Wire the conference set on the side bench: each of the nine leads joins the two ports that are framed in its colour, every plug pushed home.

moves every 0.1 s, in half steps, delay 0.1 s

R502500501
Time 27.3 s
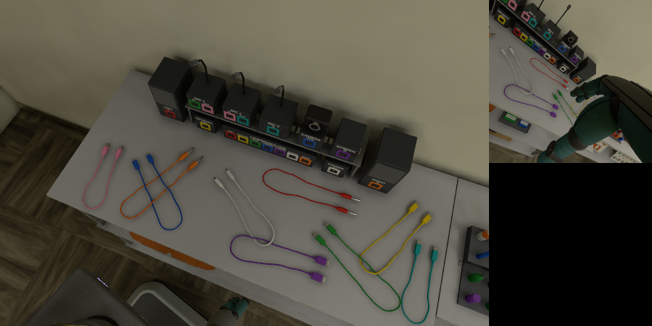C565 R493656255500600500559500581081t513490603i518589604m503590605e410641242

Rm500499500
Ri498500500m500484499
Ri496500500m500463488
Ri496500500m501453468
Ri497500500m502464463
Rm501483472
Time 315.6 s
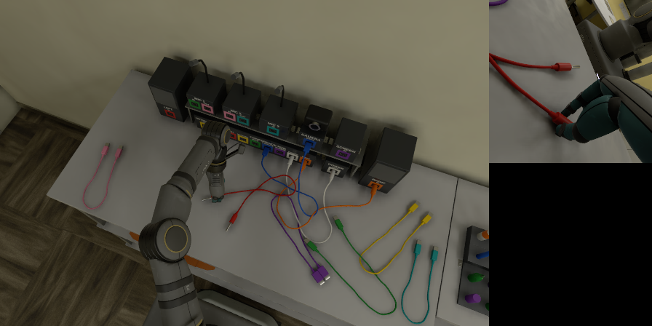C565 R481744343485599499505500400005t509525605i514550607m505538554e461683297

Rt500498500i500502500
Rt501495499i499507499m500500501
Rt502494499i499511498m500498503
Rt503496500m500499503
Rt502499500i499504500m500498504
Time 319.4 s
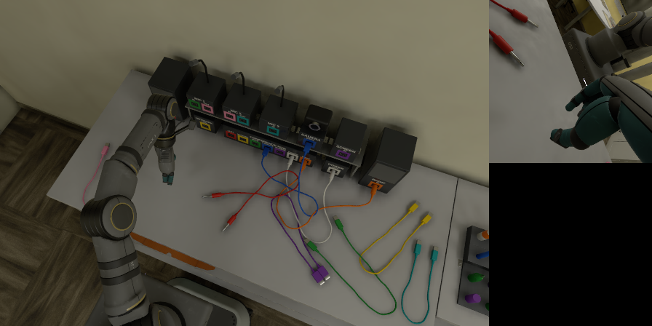C565 R441731358486599499505500400019t512517604i513562605m505537562e424673310

B501546500
B501535500
B500523500
hold
hold
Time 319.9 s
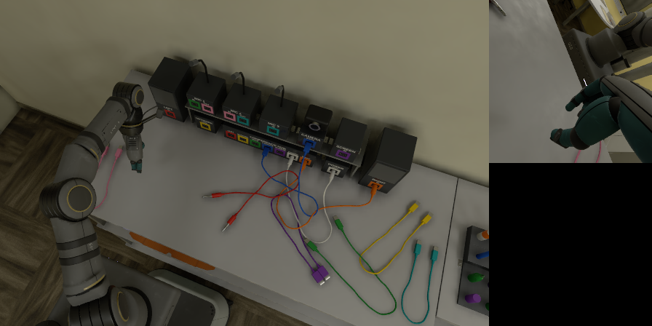C565 R423731365486599499505500400019t512517604i513562605m505537562e408673316

hold
hold
hold
hold
hold
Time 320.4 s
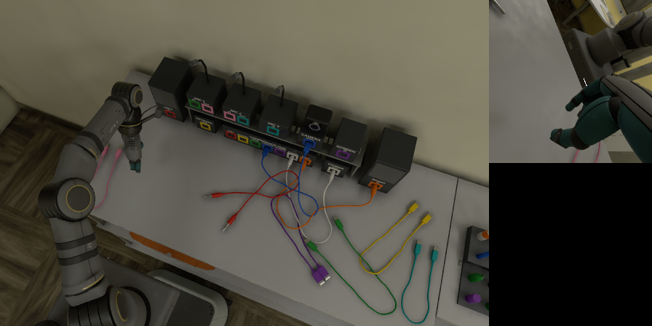C565 R424731365486599499505500400019t512517604i513562605m505537562e409673316

R508498497500492497500
R515498494501482494500e479502495
R527496490502464489500e460502490
R538496487502448486500e444500482
R545494484505436484500e439488468
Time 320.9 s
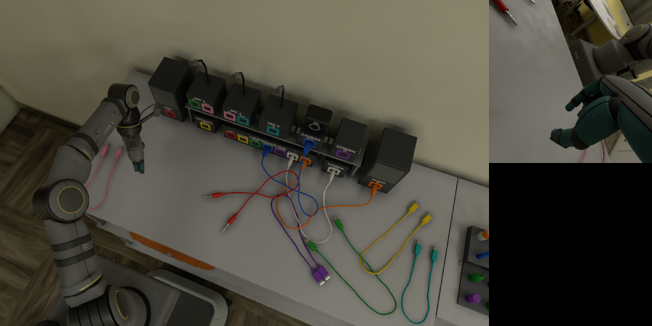C565 R428731363491600498524500403019t512517604i513562605m505537562e403673314

R550492480507432482500
R553492478510430480500
R556492478511428482500
R556494478512428483500
R556494478515428484500e485436419
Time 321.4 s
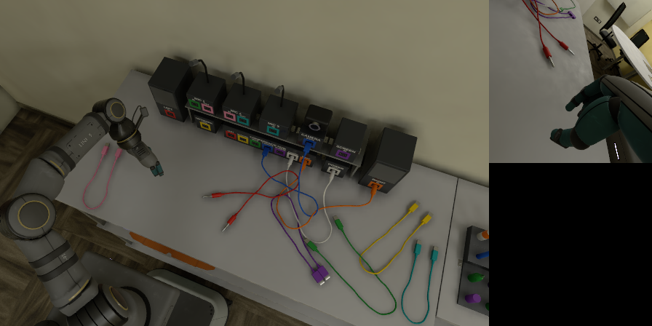C565 R440730359504600505571500429019t512517604i513562605m505537562e392665302

R555494477518428487500
R555494477519428488500
R558496477518428491500
R558496477520428493500
R558498477521428495500
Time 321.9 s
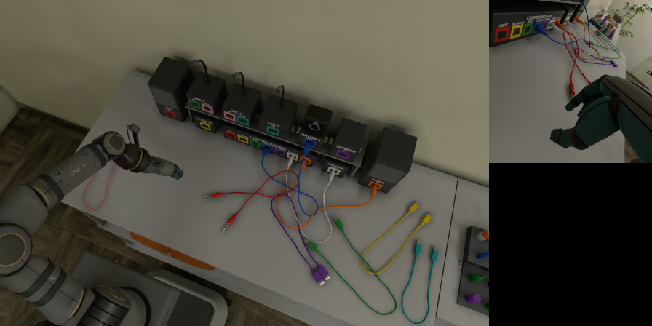C565 R452728355505597522597500478019t512517604i513562605m505537562e395650283

R556498478522430499500
R557498480521430502500
R556498481520434503500
R544500485514448502500
R528500491510468503500
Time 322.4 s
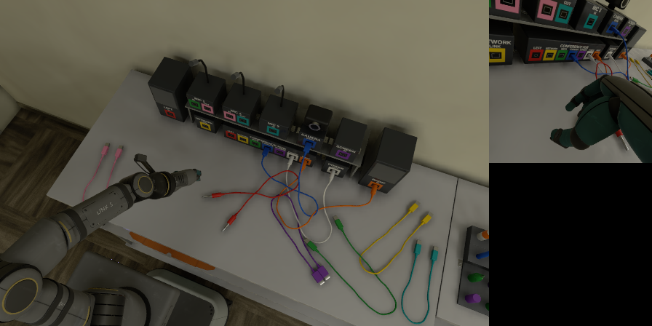C565 R464728351489593535596500530019t512517604i513562605m505537562e411642268

R519498496506482501500
R515496496506486501500
R515496496504486502500
R513496498504486502500
R515498496504486502500
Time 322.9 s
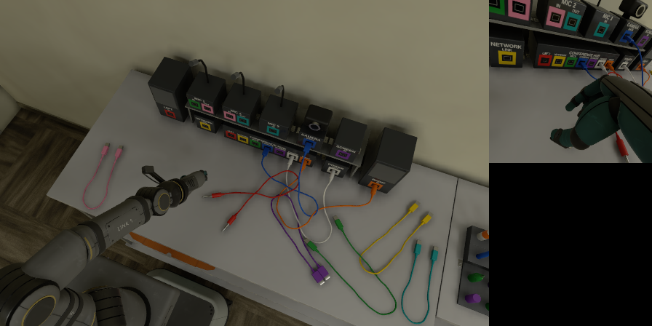C565 R467727350483591537591500542019t512517604i513562605m505537562e418641265

R514498495504486502500
R514498495504486502500
R516500495503486500500
R516500495503486500500
R518502494504484502500
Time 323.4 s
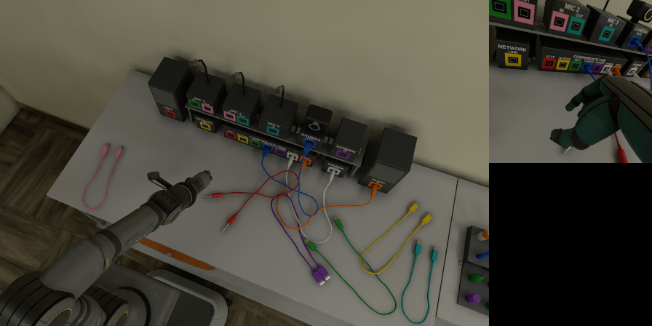C565 R469727349478590537586500552019t512517604i513562605m505537562e425641261

R518502494502482503500e533502491
R518504494502482503500e529502496
R518502497502482503500e518502504
R516500498505482504500e513502510
R518500497505482504500e498500524
